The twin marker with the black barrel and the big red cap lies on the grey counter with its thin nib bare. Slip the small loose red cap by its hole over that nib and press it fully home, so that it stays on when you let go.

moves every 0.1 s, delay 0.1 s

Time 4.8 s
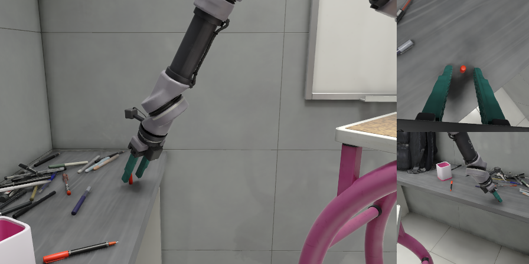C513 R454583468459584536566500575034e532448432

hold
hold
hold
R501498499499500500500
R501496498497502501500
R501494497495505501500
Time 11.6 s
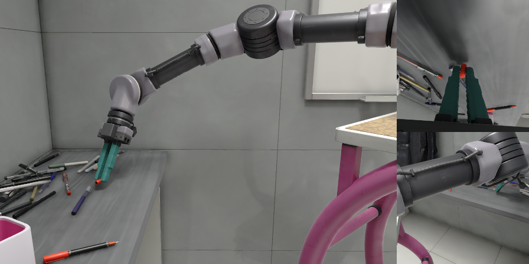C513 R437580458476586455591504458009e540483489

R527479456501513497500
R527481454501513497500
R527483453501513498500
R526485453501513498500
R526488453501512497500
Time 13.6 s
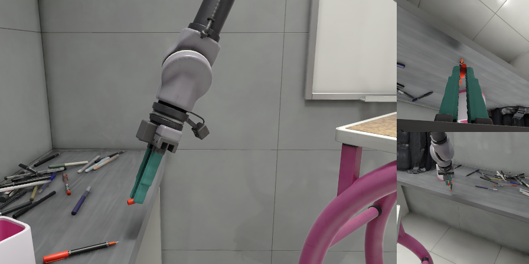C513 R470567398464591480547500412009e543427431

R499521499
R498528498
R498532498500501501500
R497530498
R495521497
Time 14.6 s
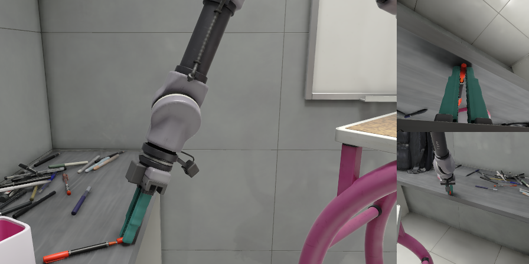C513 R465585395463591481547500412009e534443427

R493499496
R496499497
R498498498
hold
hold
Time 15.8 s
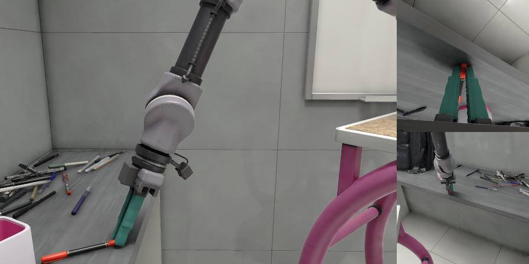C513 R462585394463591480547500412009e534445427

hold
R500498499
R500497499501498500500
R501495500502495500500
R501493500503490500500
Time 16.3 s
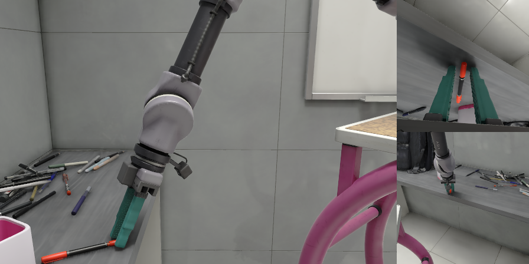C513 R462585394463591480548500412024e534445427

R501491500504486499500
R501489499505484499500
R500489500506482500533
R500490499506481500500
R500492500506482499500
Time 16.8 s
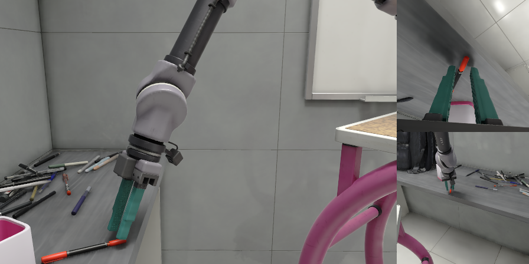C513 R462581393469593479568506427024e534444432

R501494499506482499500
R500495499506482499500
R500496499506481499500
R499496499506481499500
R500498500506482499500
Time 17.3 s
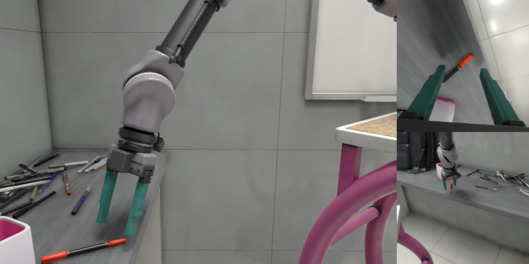C513 R461578393477595480588512455057e533446437

R500499499506482500500
R500500499506481500500
R500501499506481499500
R500502499506482499500
R500502499506482499500
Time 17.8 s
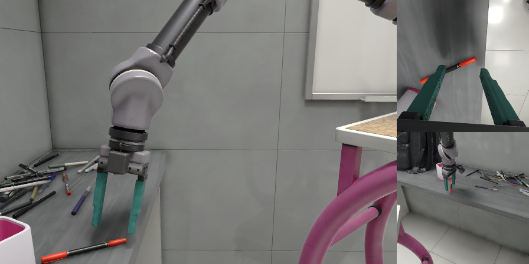C513 R461578393484598484598514489057e532450439

R500503499506482499500
R500503499506481500500
R500504499505481500500
R501505500506482499500
R500504500506483499500
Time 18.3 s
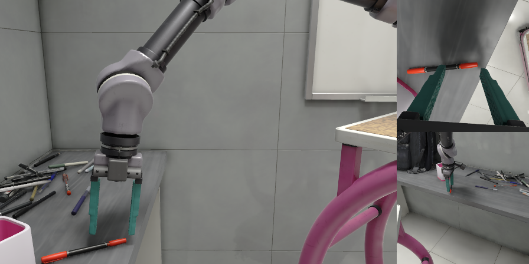C513 R460581393490599490596512523057e530454437

R501503499505485500500
R501503501503489500500
R501502500502493500500
hold
hold
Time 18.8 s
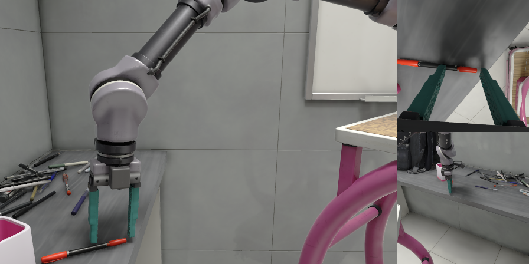C513 R460583393492600495588509546057e529458435

hold
R503500500
R504502500
R503506500
R502509499501500500490
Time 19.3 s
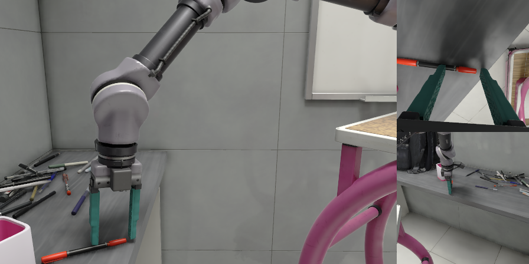C513 R461584393492600496588509547057e529458435

R501510499
R502513499500500499476
R501515499
R502516499
R501516499
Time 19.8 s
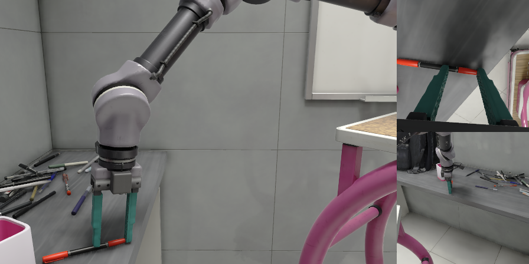C513 R460585393490599495588511546047e529459434

R499516498
R498516497
R497516496501500498500
hold
R498517497
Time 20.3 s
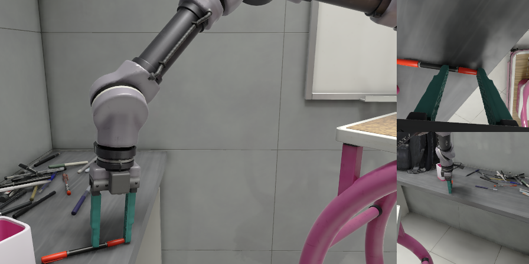C513 R459585392491599496588510546046e529460433

hold
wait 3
R501514499500500498510
R502512500500500498505
R503508500
R503503500
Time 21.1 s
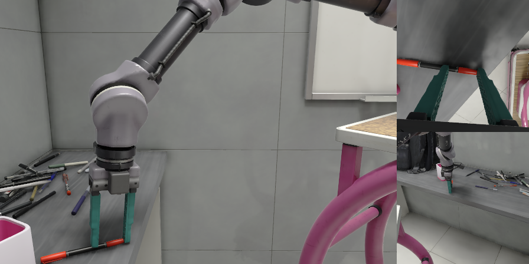C513 R459585392491599495588510546053e529459434

R503498500
R503492500501500499528
R503485500501500501500
R503479500500500503500
R506474501499500506500
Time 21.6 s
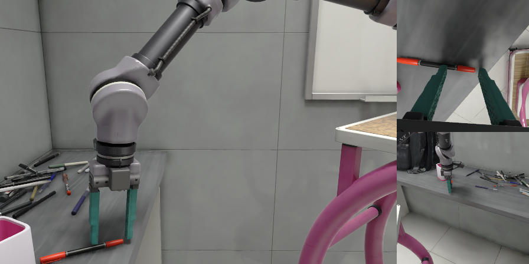C513 R460582392491599496588510546063e530456434

R508469502498500509500
R512469502497500511500e517459507
R514473503497500511500
R513481503498500509500
R510487501499500507500
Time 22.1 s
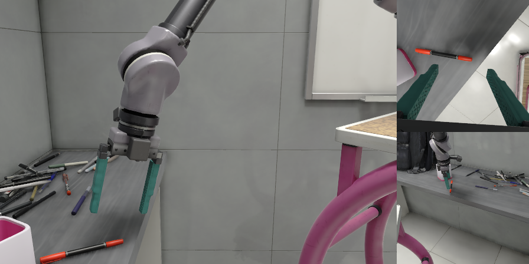C513 R464569394475597492585526546080e537438436

R506494501499500504500
hold
hold
hold
hold
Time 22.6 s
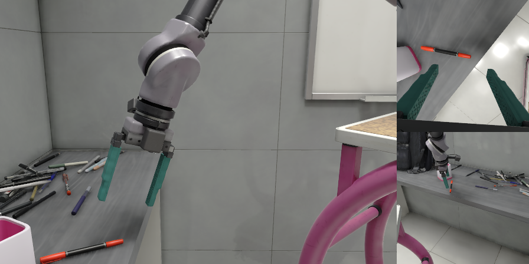C513 R467566394469595490583532545080e540431434

hold
hold
hold
hold
hold
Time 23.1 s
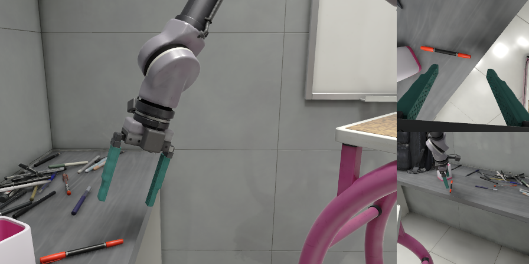C513 R467566394469595490583532545080e540431434

hold
hold
hold
hold
hold
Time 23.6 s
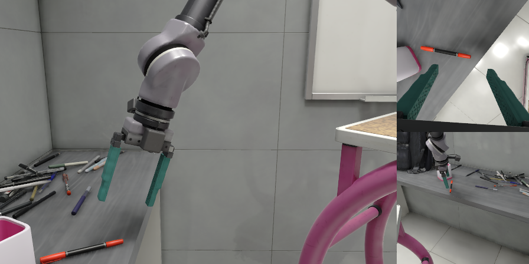C513 R467566394469595490583532545080e540431434

done
